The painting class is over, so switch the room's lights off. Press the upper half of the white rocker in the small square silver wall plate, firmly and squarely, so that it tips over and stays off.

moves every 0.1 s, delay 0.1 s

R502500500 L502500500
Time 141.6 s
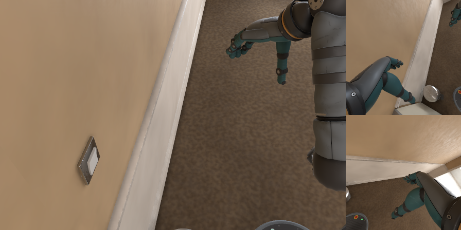C548 R590619432500600500442500582096t515488623i521606624m504606625r487607622l472604602e662595438 L545605381500600500557500418096t515512623i521394624m504394625r487393622l472396602e566605318

Lt507496501i500497499m500499500
Lt537474501i501491496m500491499r500496499
L502499499t558443487i503475486m500478495r499487495l497496497
Lt550418467i505470479m500461483r497472485l494491493
Lt510412453i505472478m500465479r496470480l490484486
Lt485439464i503484485r496479484l491484485
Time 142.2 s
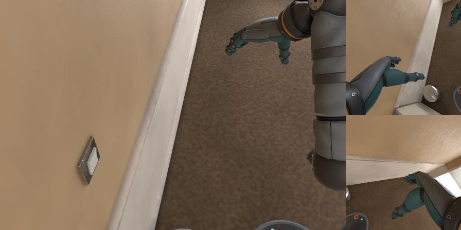C548 R590619432500600500442500582096t515488623i521606624m504606625r487607622l472604602e662595438 L545605381501600500557500418074t575460612i524373613m504369620r486378616l470393601e566605318

Li501495495m500491491r498491492l494492492
Lt489491496i500499499m500499499
Lt494502506i501510509m500523516r500512510l499501501
Lt490511513i502515513m501581519r503561521l503525513
Lt483517516i502527518m501606480r507599491l512566505
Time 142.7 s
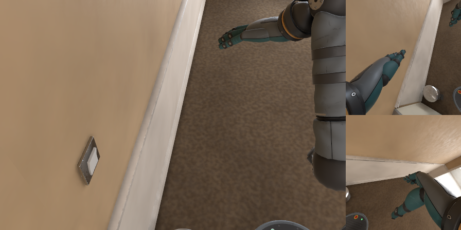C548 R590619432500600500442500582096t515488623i521606624m504606625r487607622l472604602e662595438 L545604381500600500557500418028t559400578i527361602m504354608r483360603l461382592e566605318

Lt477516511m501581443r507586449l516577471
Lt482511505i501514507r505541439l510551452
Lt492507502i500506503r501506464l507515462
Lt498503500m500499493
Lt500503501l501499495
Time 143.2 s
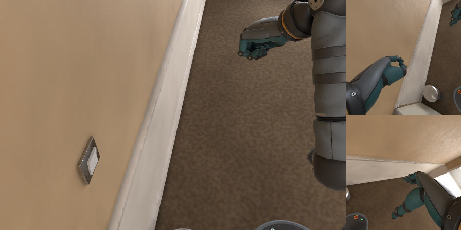C548 R590619432500600500442500582096t515488623i521606624m504606625r487607622l472604602e662595438 L545604381500600500557500418000t533419594i529389621m505461567r490462561l477464560e566605318

L498502497499501503500t500502500l501500498
L491506493497503507500l500500498
L484509488496505511500t499500500l500500498
L478513484495506515500
L475514482494506517500l500499499
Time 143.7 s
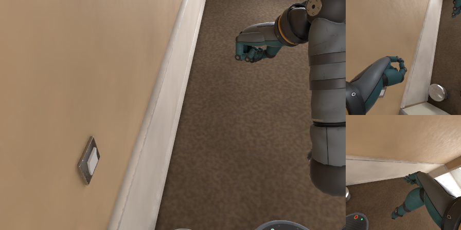C548 R590619432500600500442500582096t515488623i521606624m504606625r487607622l472604602e662595438 L540607378491600497554502416000t533422594i529390622m505460564r490463559l478463555e564608316

L475514482493507517500
L476515482493507517500
L476515482494507517500
L475515481494507517500
L474515481493507517500
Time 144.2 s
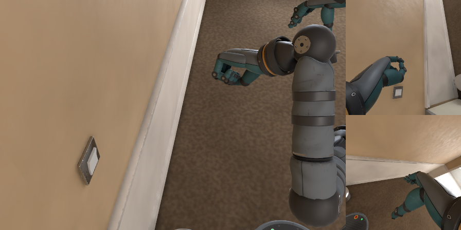C548 R590619432500600500442500582096t515488623i521606624m504606625r487607622l472604602e662595438 L524615368459591489541507409000t532422595i529390622m505460564r490463559l478462554e557621308

L474515481493506518500
L475516481493506517500e476544503
L481513486494505514500e477538510
L489507492496503509500
L495503495498502505500
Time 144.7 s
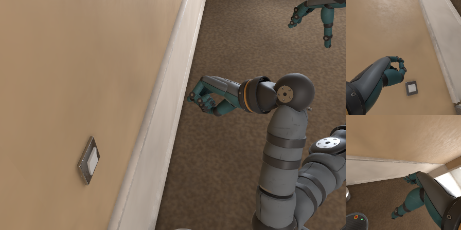C548 R590619432500600500442500582096t515488623i521606624m504606625r487607622l472604602e662595438 L509623358432572485528507404000t532422595i529390622m505460564r490463559l478462554e545643309

L498500498498502505500e488512514
L497500498498502505500
L494504495498501503500e487515515
L494505494499501503500e489515515
Re498501499 L495505495499502503500e498513503
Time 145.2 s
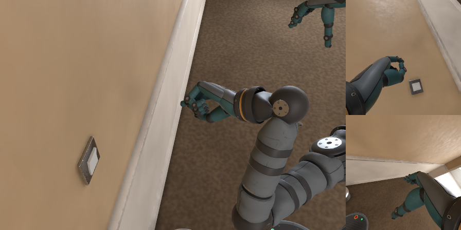C548 R590619432500600500442500582096t515488623i521606624m504606625r487607622l472604602e663595438 L505624356425565486523505403000t532422595i529390622m505460564r490463559l478462554e537651316

Re499499500 L493506492498502506500e502516497
L483512485495504512500
L473519477493506518500
L467522472492507520500
L470518476493507519500
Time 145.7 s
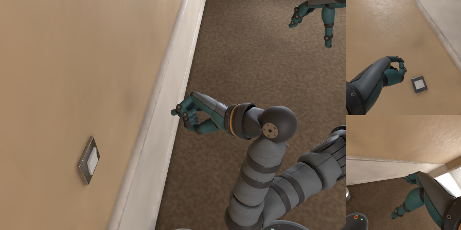C548 R590619432500600500442500582096t515488623i521606624m504606625r487607622l472604602e663595438 L497629351415552488516503401000t532422594i529390622m505460564r490463559l478462554e536663320

L473514481494507518500
L474515481493507518500
L474516481493506517500
L474516481493506517500e510525508
L475515482493506516500
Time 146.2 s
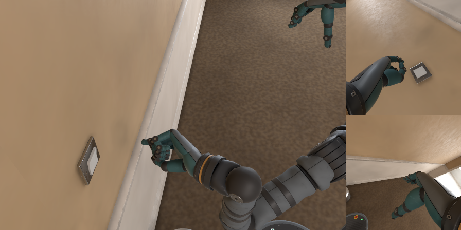C548 R590619432500600500442500582096t515488623i521606624m504606625r487607622l472604602e663595438 L480637340402520495504494400000t532422594i529390622m505460564r490463559l478462554e538684327

L479513484494505514500
L484509488496504511500
L491505493497503507500
L497501497
hold
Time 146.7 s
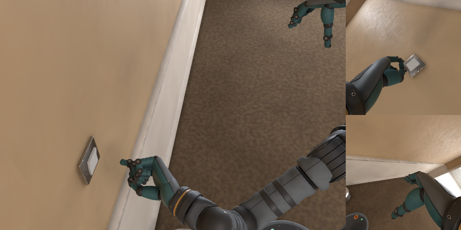C548 R590619432500600500442500582096t515488623i521606624m504606625r487607622l472604602e663595438 L469643332400498503497485401000t532422594i529390622m505460564r490463559l478462554e541691330

L502499500
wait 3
L503498500
L504498500
hold
hold
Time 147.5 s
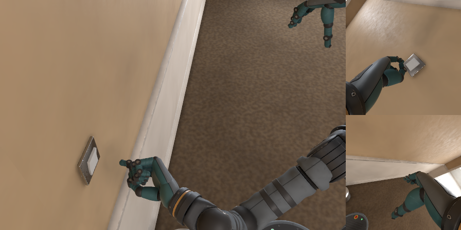C548 R590619432500600500442500582096t515488623i521606624m504606625r487607622l472604602e663595438 L469643332400497503497484401000t532422594i529390622m505460564r490463559l478462554e541691329

hold
L489499502
L477498504
L473498505
L475499505500500501500
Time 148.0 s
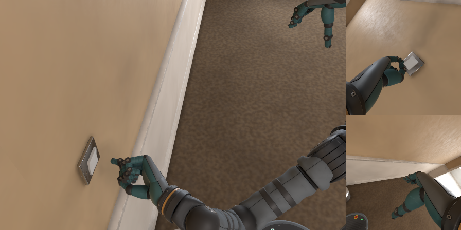C548 R590619432500600500442500582096t515488623i521606624m504606625r487607622l472604602e663595438 L462643333400497503497484401000t532422594i529390622m505460564r490463559l478462554e540689329

L481498503
L488499502
L492498501
L493499501
L494499501
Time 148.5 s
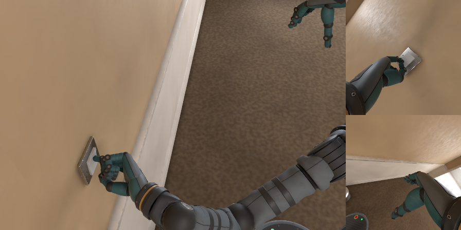C548 R590619432500600500442500582096t515488623i521606624m504606625r487607622l472604602e663595438 L453642335400497504497484401000t532422594i529390621m505460564r490463559l478462554e538684328

L494500502
hold
L495501501
R499500501
L495501503i498502500
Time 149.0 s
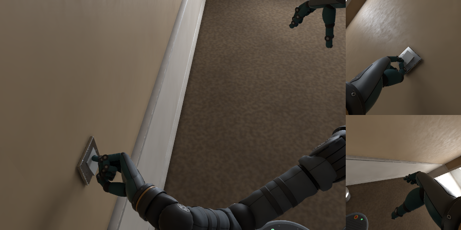C548 R591619431500600500442500582096t515488623i521606624m504606625r487607622l472604602e662595438 L452642335400497505495484401000t532422594i530388621m505460564r490463559l478462554e538683328

hold
L496501502i498503501
hold
L498500502
L509500500
R500501502 L524500497i498503501
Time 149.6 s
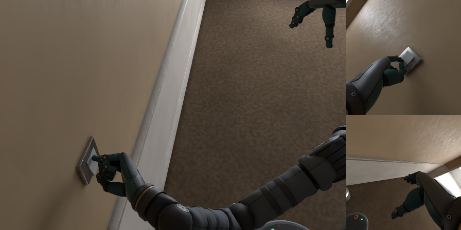C548 R591619431500600500442500582096t515488623i521606624m504606625r487607622l472604602e662595438 L452642335400498506495484401000t532422594i529389621m505460564r490463559l478462554e537682328

L541500494i500501500
L554498491i501499500
L557498488
L552499489
L538500494e507508497
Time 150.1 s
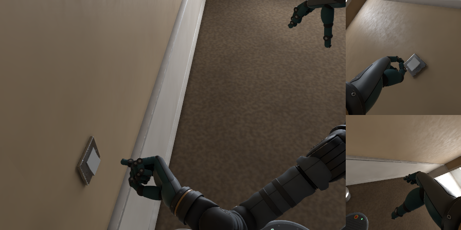C548 R590619432500600500442500582096t515488623i521606624m504606625r487607622l472604602e663595438 L473642332400496503497484401000t532422594i529391622m505460564r490463559l478462554e542691329

L526500497e508505492
L515500498
hold
hold
hold
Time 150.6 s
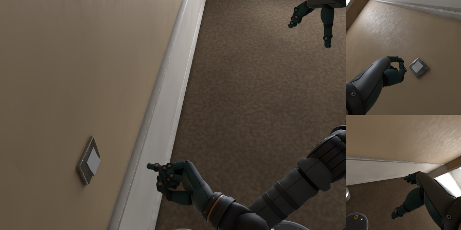C548 R590619432500600500442500582096t515488623i521606624m504606625r487607622l472604602e663595438 L485643330400497503497484401000t532422594i529390622m505460564r490463559l478462554e545694328

hold
hold
hold
hold
hold
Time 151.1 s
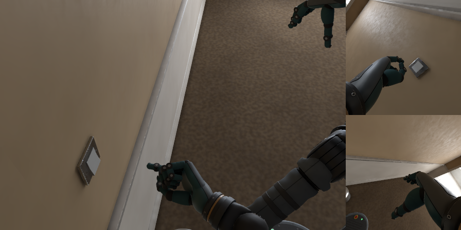C548 R590619432500600500442500582096t515488623i521606624m504606625r487607622l472604602e663595438 L485643330400497503497484401000t532422594i529390622m505460564r490463559l478462554e545694328

hold
hold
hold
hold
hold
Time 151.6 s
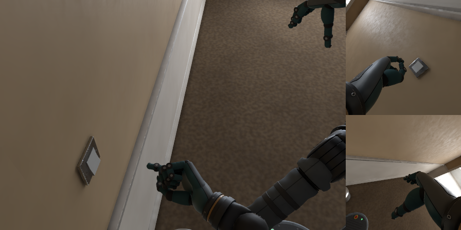C548 R590619432500600500442500582096t515488623i521606624m504606625r487607622l472604602e663595438 L485643330400497503497484401000t532422594i529390622m505460564r490463559l478462554e545694328

done
